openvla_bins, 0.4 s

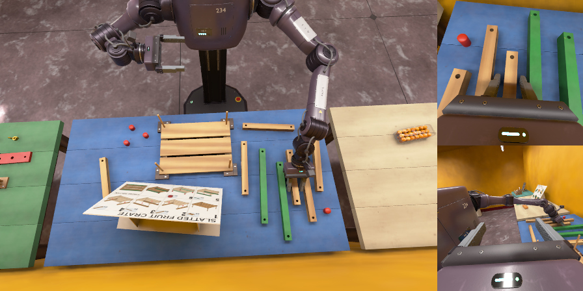R -130 -320 782, 100 -2 7, 4 96 -29, 110. L 323 180 949, 2 86 51, -100 3 0, 43. Base. Camera 975, -1 -35 -94

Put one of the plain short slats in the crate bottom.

128 128 128 128 128 128 255 128 128 128 127 130 129 6 128 128 128
